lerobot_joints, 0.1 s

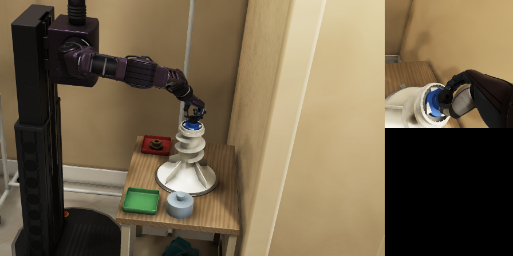R joints 105 38 -121 114 -125 44 -112, 501 -64 280, -1 0 -100, 89 45 -1, 26, tips 13 21 104, 20 60 105, 5 59 105, -8 34 54, -18 33 48. Torso joints 726. Base. Camera 472 -1764 1208, 2 87 -50, 99 4 10
{"j1.pos": 104.7, "j2.pos": 38.3, "j3.pos": -121.4, "j4.pos": 114.3, "j5.pos": -125.2, "j6.pos": 44.4, "j7.pos": -111.9, "grip.pos": 33, "thumb_x.pos": 12.9, "thumb_y.pos": 20.5, "thumb_z.pos": 104.1, "index_x.pos": 20.3, "index_y.pos": 59.5, "index_z.pos": 105.0, "middle_x.pos": 5.4, "middle_y.pos": 59.5, "middle_z.pos": 104.5, "ring_x.pos": -7.8, "ring_y.pos": 33.7, "ring_z.pos": 53.8, "little_x.pos": -17.7, "little_y.pos": 32.7, "little_z.pos": 48.4, "t1.pos": 725.7, "forward.pos": 0.0, "left.pos": 0.0, "turn_left.pos": 0.0}

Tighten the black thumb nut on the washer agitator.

{"j1.pos": 102.3, "j2.pos": 31.8, "j3.pos": -117.6, "j4.pos": 115.9, "j5.pos": -128.9, "j6.pos": 68.1, "j7.pos": -79.4, "grip.pos": 14, "thumb_x.pos": 13.9, "thumb_y.pos": 38.3, "thumb_z.pos": 99.1, "index_x.pos": 19.1, "index_y.pos": 49.5, "index_z.pos": 102.9, "middle_x.pos": 5.2, "middle_y.pos": 50.5, "middle_z.pos": 102.6, "ring_x.pos": -7.9, "ring_y.pos": 33.7, "ring_z.pos": 52.2, "little_x.pos": -17.1, "little_y.pos": 32.6, "little_z.pos": 47.2, "t1.pos": 726.3, "forward.pos": 0.0, "left.pos": -0.1, "turn_left.pos": 0.0}
